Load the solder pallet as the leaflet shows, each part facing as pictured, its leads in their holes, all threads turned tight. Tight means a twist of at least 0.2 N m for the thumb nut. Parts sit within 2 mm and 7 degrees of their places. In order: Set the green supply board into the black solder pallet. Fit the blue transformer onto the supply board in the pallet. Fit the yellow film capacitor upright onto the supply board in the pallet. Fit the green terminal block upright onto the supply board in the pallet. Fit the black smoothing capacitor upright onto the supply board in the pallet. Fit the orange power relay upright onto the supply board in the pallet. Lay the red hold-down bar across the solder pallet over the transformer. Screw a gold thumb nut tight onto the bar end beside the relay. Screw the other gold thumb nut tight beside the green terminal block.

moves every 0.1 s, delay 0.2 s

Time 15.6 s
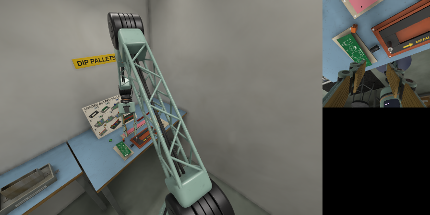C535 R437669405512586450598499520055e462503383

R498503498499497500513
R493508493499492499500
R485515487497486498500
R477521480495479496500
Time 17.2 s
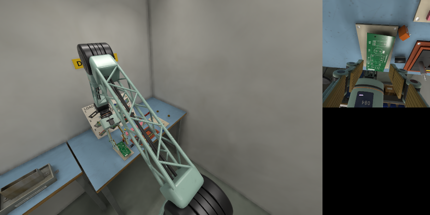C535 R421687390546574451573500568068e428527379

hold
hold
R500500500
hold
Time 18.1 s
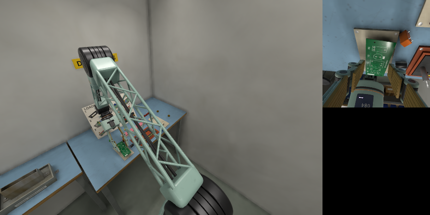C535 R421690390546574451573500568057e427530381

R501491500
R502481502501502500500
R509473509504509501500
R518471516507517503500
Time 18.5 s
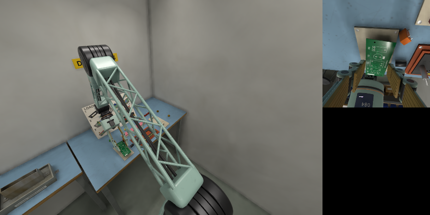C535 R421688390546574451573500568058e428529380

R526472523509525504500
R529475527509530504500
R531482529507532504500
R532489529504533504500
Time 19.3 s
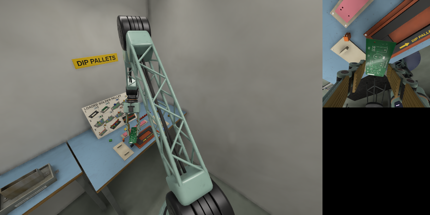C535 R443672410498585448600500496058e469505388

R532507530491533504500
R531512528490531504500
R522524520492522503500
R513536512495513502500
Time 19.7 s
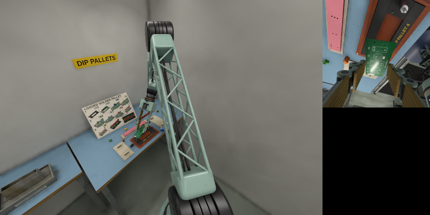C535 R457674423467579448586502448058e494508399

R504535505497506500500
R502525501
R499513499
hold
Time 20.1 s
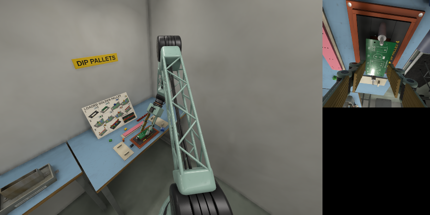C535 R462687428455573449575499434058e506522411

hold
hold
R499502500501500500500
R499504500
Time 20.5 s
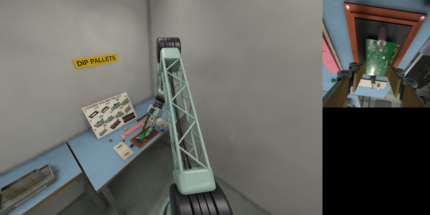C535 R462689427456574449575499434058e506524412

hold
R500502501
R500502500
R500503500
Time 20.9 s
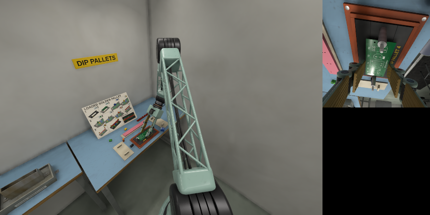C535 R462690427456574450575500434058e506524412

R500503500
R500503500
R500502500
hold
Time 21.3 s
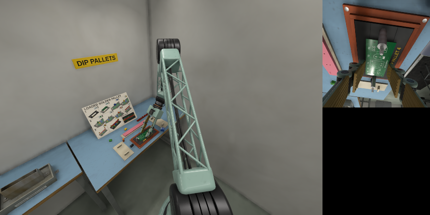C535 R462691427456574450575500434058e506525413

hold
R500500500500500500508
hold
hold
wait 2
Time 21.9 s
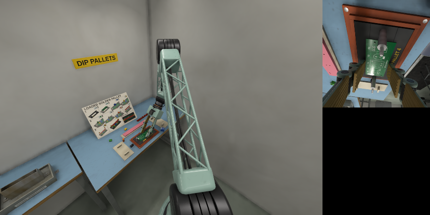C535 R462691427456574450575500434061e506525413

hold
R500494500
R500484500
R504471502502499499500
R510460504504497498500
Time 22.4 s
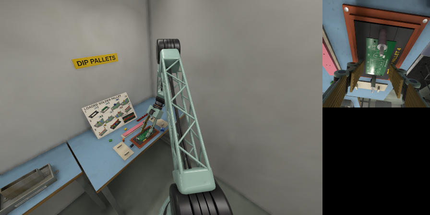C535 R462691427456574450575500434066e506525412

R523462509509492497500
R540477516516486494500
R551493522520481491500
R555501524521479489500
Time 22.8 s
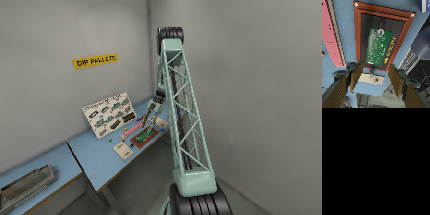C535 R467676430460579454578503438066e508511404

R552511522520479488500
R547522520517481488500
R536528516513484489500
R525525512509489491500
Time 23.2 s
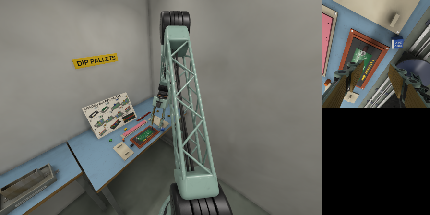C535 R489676439481594471593508464066e511500395

R515515506506493493500
R506508502
R501503500
R500501500
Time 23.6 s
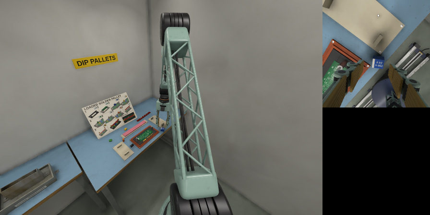C535 R501685444495598482598502481066e511502397

hold
R500500500500500500478
hold
hold
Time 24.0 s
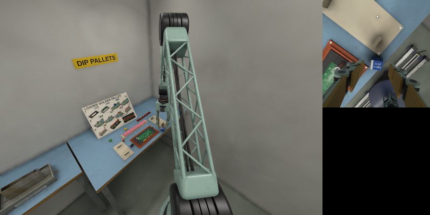C535 R501686444497598483598500482066e510502397

hold
hold
hold
R500505500
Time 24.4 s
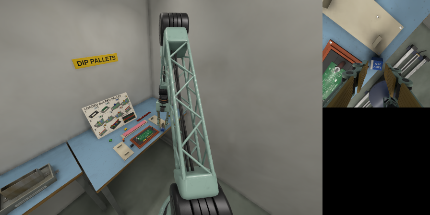C535 R501686444497598483598500482044e510502397

R501514500
R501520500
R501518500
R500511500
hold
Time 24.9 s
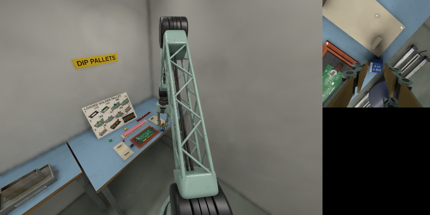C535 R501691444497598482598500482044e510505399

hold
hold
hold
R500500500500500500486
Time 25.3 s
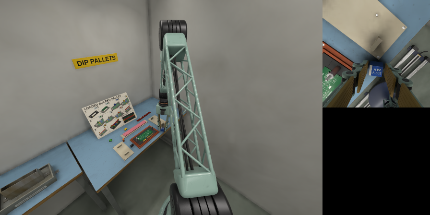C535 R501693444497598483598500482044e510507401

hold
hold
hold
hold
hold
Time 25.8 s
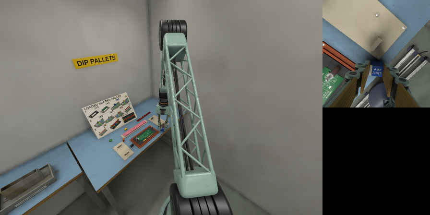C535 R501693444497598483598500482034e510507401

R500495500
R499486500500500500496
R492477497500503500500
R480472491500508500500
R466473485500512499500
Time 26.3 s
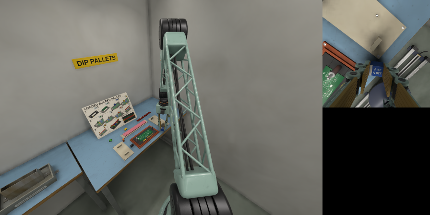C535 R501691444497598483598500482032e510505399

R456478480500516499500
R450488478499519500500
R448499477499520502500
R451510478499518502500
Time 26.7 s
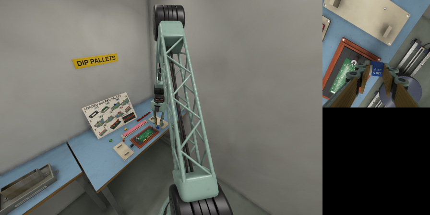C535 R488680438495599485594499465032e502496390

R458519481499516502500
R467521485499513502500
R476518490499509503500
R486511494499505502500
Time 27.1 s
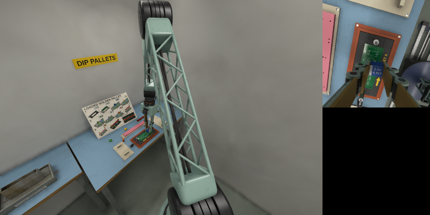C535 R469682430493599487583499444032e490495387

hold
hold
R501500500500500501500
hold
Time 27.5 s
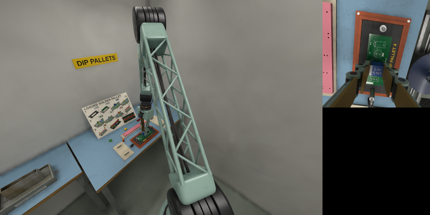C535 R461688426490599487575499434032e485498388

hold
R500501500
R500502500
R500502500
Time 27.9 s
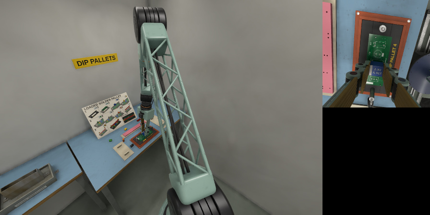C535 R461688426489598487575500434032e485498389

R500502500
R500502500
R500503500
R500502500
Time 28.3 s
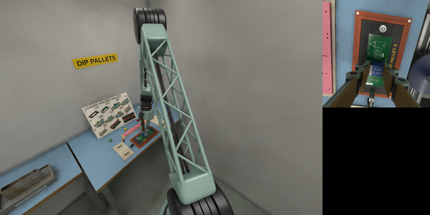C535 R461689426489598487575500434032e485499389

R500502500
hold
hold
hold
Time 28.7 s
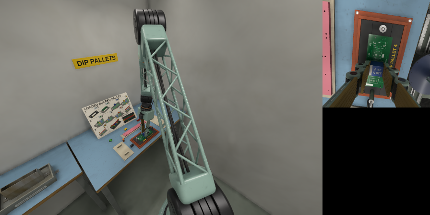C535 R461690426489598487575500434032e485500390

R499500500500500500510
R499500500500500500509
R500500500
hold
R500498500
R500490500
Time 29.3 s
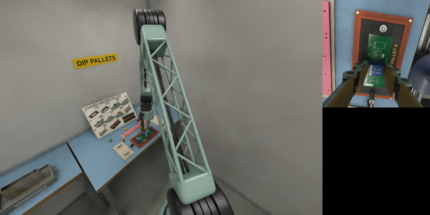C535 R460690426489598487575500434041e485500390

R499481501500499500500
R491479504502489501500
R481485508503478502500
R472495511505469502500
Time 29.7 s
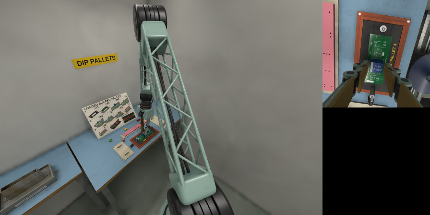C535 R460685426489599487577500436041e486497387

R468503513506464502500
R466508514506462502500
R466507515506462502500
R467507514506462502500
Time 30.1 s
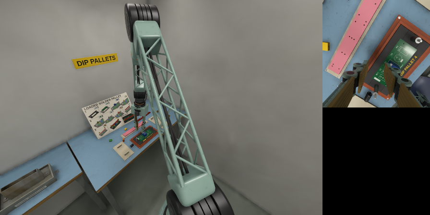C535 R448683431492599490598506479041e479497385

R466507514506461501500
R467507514506462501500
R467507514505462501500
R467506513505462501500
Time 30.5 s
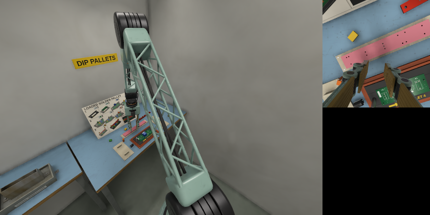C535 R434687437496600493593506537041e467503385

R466507514505462500500
R468506513504465500500
R472506511504468500500
R479505509503475500500
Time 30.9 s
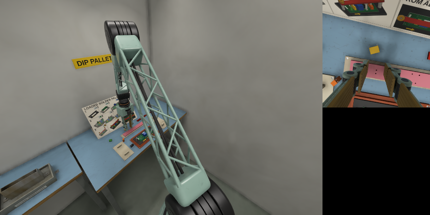C535 R419689444499600497558503582041e457509386

R485503506502483501500
R492502503502492501500
R499501500501498501500
hold
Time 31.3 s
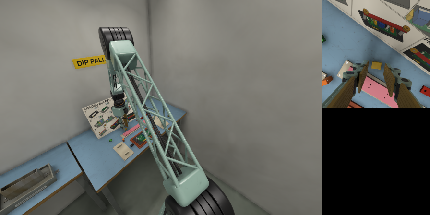C535 R411691447501600499528501596041e450514385

R501500501
R500501500500500500496
R500506500500501500500
R500512501
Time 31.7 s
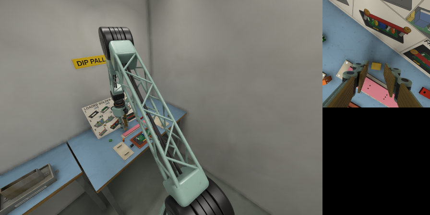C535 R411691447500600500527500596041e450514385

R500513501
R500509500
hold
hold
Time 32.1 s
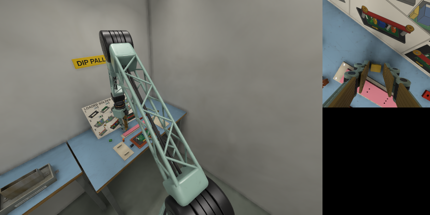C535 R411695447500600500528500596037e449517387

R500500500
hold
R500501500500500500485
hold
R500500500
hold
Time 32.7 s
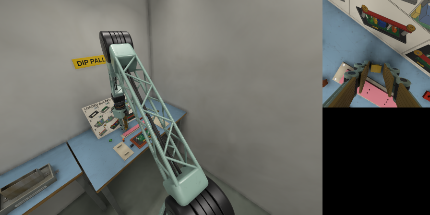C535 R411696447500600500528500596037e449517387

hold
hold
R500498500500500500496
R499489498500499500500
R495481494500495500500
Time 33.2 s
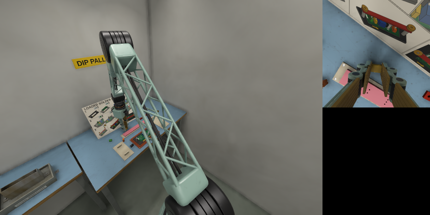C535 R411696447500600500528500596025e449517387

R484485482500485500500
R473497470500475500500
R468505463500470499500
R469505463500470499500
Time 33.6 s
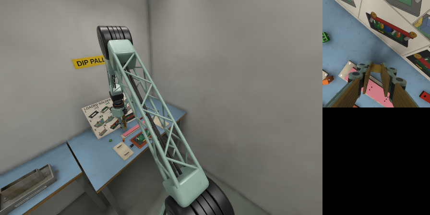C535 R408690444499600500518500598025e448513383

R475504470499475500500
R483504479499483501500
R491505490498492501500
R497506498
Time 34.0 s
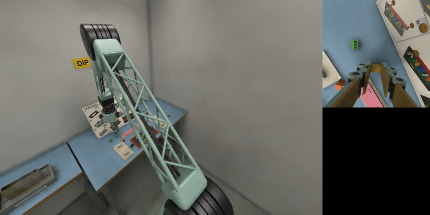C535 R396692429501600501476499597025e438512375

R500507501499500501500
R501506500
R501504500
hold
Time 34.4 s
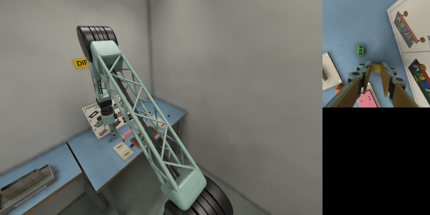C535 R393694426501600500469500595025e436513375

hold
hold
R500500500500500500512
hold
hold
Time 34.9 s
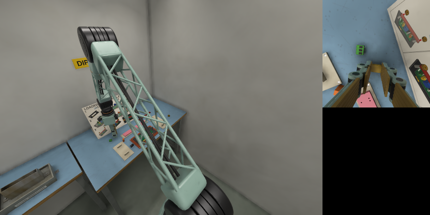C535 R393696427500600500469500595025e436514375

hold
hold
hold
R500499500
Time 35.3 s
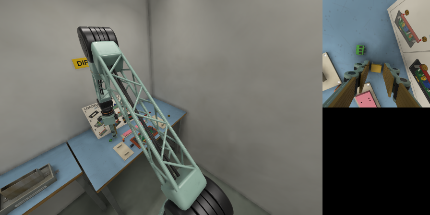C535 R393696427500600500469500595037e436514375

R500490500500502500500
R500481500498506501500
R501479500495517502500
R502486501492528503500
R502492500488535504500
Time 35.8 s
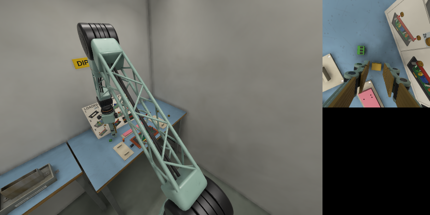C535 R393690427499600499476501597037e438511374

R502494500486539504500
R502496501485540504500
R502497501483539504500
R503498501482538504500
